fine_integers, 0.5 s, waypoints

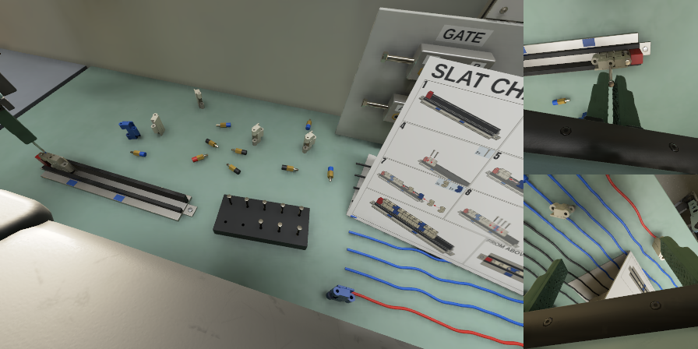R 337 -574 156, 1 1 -100, -86 51 0, 110. L 355 551 125, 0 -1 -100, 34 94 -1, 7. Base. Head 17 54. Camera 189 22 436, 56 17 -81, 30 -95 0
33733,-57433,15630,-15475,27210,57,11000,35541,55127,12506,-5417,-30918,141,711,0,0,0,3015,9494

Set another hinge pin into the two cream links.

33739,-57431,15632,-15475,27209,55,11000,35577,55127,11179,-5430,-30995,83,0,-2,3,-1,3011,9468
